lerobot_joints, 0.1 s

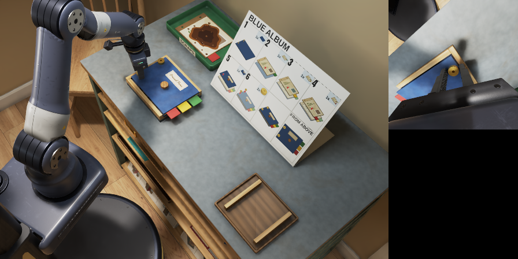R joints -3 39 90 0 50 -138, 512 25 66, 1 0 -100, 62 78 1, 32. Torso joints 518. Base. Camera -197 -645 1196, 45 29 -84, 52 -85 -1
{"j1.pos": -3.1, "j2.pos": 39.3, "j3.pos": 89.7, "j4.pos": 0.1, "j5.pos": 50.5, "j6.pos": -138.4, "grip.pos": 29, "t1.pos": 518.4, "forward.pos": 0.0, "left.pos": 0.0, "turn_left.pos": 0.0}

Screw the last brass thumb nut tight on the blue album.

{"j1.pos": -3.0, "j2.pos": 39.3, "j3.pos": 89.7, "j4.pos": 0.3, "j5.pos": 50.5, "j6.pos": -160.8, "grip.pos": 12, "t1.pos": 518.4, "forward.pos": -0.1, "left.pos": 0.0, "turn_left.pos": 0.0}
